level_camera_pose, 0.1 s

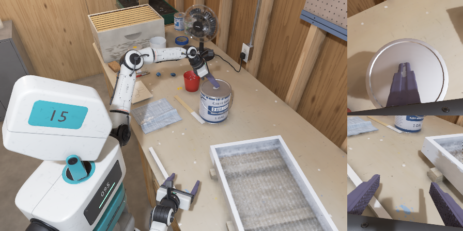R 22 973 628, 32 47 83, 93 0 -36, 100. L 208 847 1133, 59 81 5, 7 0 -100, 0. Camera 1057, -2 68 73, 100 3 0
R506743407532547583593500464100 L552712533559581505507500400000

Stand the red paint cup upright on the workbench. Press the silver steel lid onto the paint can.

R506744407532547583593500464100 L552718533558582504507500400000
